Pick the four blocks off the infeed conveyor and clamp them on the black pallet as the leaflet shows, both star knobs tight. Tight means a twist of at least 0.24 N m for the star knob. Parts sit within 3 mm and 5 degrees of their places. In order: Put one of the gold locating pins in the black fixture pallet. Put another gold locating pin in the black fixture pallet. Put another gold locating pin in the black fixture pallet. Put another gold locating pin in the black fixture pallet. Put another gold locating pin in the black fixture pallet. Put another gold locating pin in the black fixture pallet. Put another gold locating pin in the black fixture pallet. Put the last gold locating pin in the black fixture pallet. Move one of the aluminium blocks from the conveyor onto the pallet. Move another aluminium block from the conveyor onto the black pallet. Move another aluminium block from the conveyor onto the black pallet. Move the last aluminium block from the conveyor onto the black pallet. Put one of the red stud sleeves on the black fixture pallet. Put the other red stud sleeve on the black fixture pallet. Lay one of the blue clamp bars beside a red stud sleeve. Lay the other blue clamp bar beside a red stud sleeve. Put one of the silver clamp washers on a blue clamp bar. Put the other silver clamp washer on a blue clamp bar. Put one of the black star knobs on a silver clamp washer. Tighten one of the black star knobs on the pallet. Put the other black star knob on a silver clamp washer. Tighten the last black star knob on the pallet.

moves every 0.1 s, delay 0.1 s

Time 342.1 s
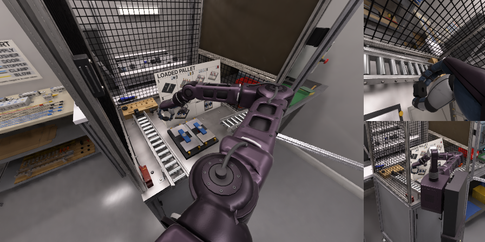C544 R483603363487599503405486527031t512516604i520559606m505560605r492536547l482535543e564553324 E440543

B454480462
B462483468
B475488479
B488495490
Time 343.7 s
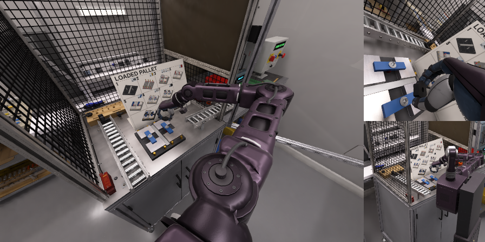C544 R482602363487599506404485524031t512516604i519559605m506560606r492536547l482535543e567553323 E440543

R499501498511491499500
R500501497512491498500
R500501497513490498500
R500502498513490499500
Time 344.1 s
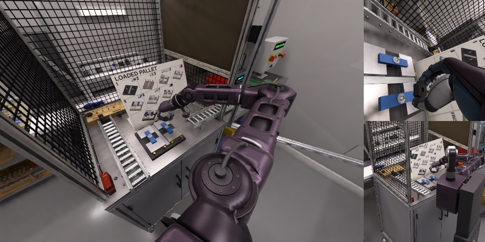C544 R483603363487596524401486506031t512516604i519559605m506560606r492536547l482535543e569553322 E440543

R500503498512490499500
R500508498511491498500
R500513498510492499500
R499517498507495500500
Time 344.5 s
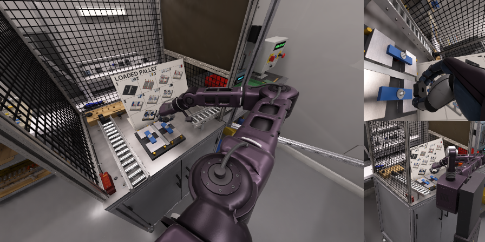C544 R483606363486592537401488491031t512516604i519559605m506560606r492536547l482535543e569553321 E440543

R500517498503498499500
R499511499501499499500
hold
hold
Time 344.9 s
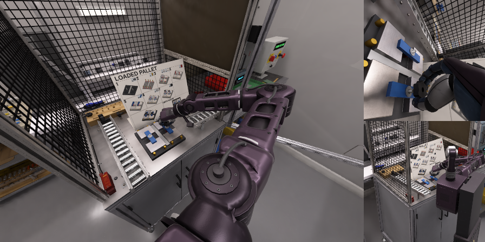C544 R483611363485590540401489487031t512516604i519559605m506560606r492536547l482535543e569553322 E440543

hold
R499500499500500501500
hold
R500501499499500501500
R499502499
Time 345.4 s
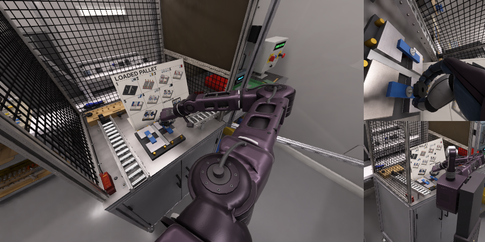C544 R483612363483590540402488487031t512516604i519559605m506560606r492536547l482535543e569553322 E440543

R499502499500500500500
hold
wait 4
R498500499
R498501499
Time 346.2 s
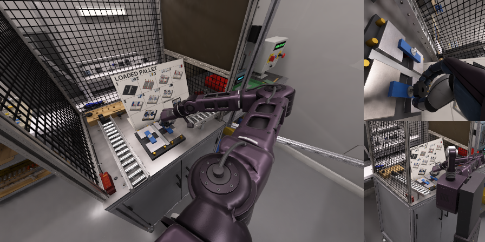C544 R483612363483590540402488487031t512516604i519559605m506560606r492536547l482535543e569553322 E440543

R499502499
R499502499t502508499i500496499m499496499
R499502498
R499504498
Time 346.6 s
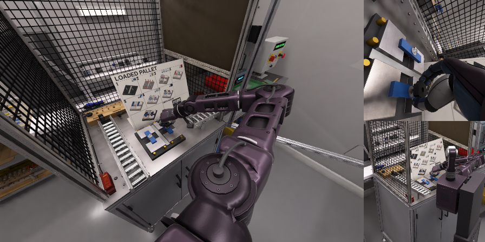C544 R483613363483590540402487487031t513516604i520559605m506560606r492536547l482535543e568553322 E440543

R499504499
hold
hold
Rt500507499i500497500m500497499
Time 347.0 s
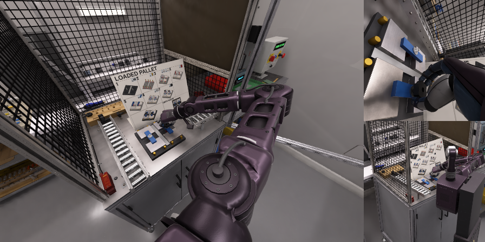C544 R483614363483590540402488487033t512515605i520560605m505561606r492536547l482535543e568553323 E440543

Rt500502500i500499500m500499500
Rt500499500i500501500m500501500
Rt500497500i500503500m500503500
Rt500495500i500505500m500505500
Rt500483500i500517500m500517500r500500503l501498502
Ri500518500m500518500r500499503l500499502
Rr500498506l500499503
Rl500499502
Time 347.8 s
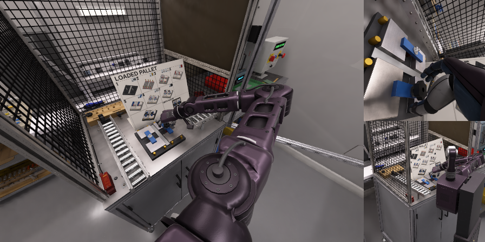C544 R483614363483590540402488487065t512500605i520577606m505578606r492535550l482534545e568553323 E440543

Rt500499500r500500503l500500502
Rr500500502l501499503
hold
Rl501499502
R497499499495500499500r500500501
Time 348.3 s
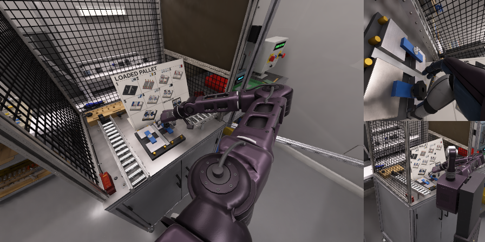C544 R483614363483590540402488487070t512498605i520580606m505581606r492534554l482533549e568553323 E440543

R495498500490499498500l500500501
R493497500486498498500
R492496501483498498500
R492496501482498498500
